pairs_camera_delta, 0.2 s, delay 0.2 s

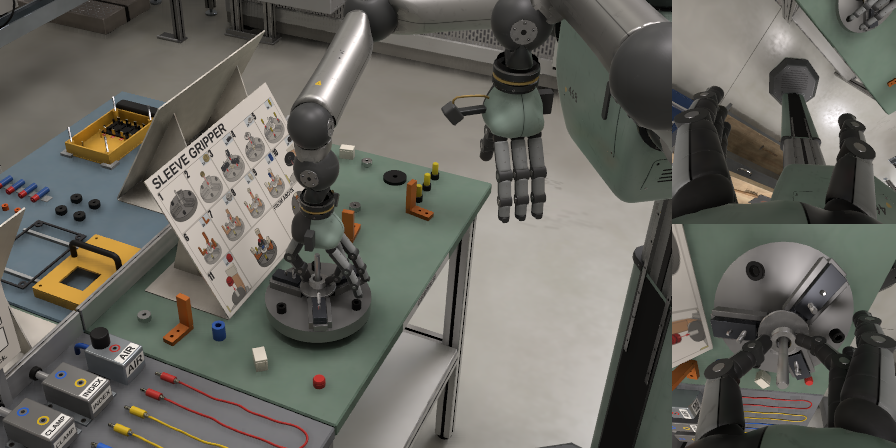R -32 95 1622, 0 81 59, 97 15 -21, 25, tips 0 -23 144, 23 82 144, 0 20 146, -23 80 144. L 232 -63 1242, 1 81 59, -17 -58 80, 126, tips 0 76 145, 23 -74 147, 0 -74 147, -23 -74 147. Base. Camera 1119, -1 -81 -59

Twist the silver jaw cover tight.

R: position x=+0 y=+1 z=-2 rotation rx=+0.3 ry=+38.1 rz=+28.1 grip=-14 thumb thumb_x=+0 thumb_y=+15 thumb_z=-5 index index_x=+0 index_y=-4 index_z=+2 middle middle_x=+0 middle_y=-23 middle_z=-9 ring ring_x=+0 ring_y=-2 ring_z=+1 | L: position x=+0 y=+0 z=+0 | base forward=+0 left=+0 turn_left=+0.0
